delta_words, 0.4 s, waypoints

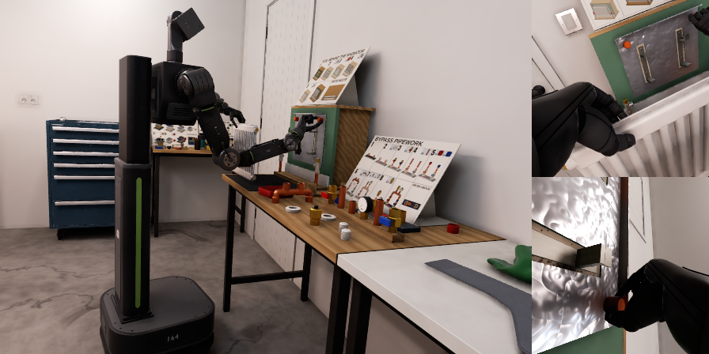R 243 -14 1639, 94 -35 2, -26 -64 72, 10, tips 13 25 105, 13 55 105, 6 38 52, -9 36 47, -18 35 43. L -140 37 1895, 35 89 -30, -91 24 -34, 18, tips 12 -24 105, 17 -55 105, 4 -54 105, -11 -52 102, -23 -53 92. Base. Camera 1078, 1 16 99, 100 -7 0

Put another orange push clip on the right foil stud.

R near 1 open 5t500497500i500503500m500500500r500500500l500500500 L up 2 near 1 tipaway 0 close 15t504476491i500511497m500504498r500503499l501501500 B500500500
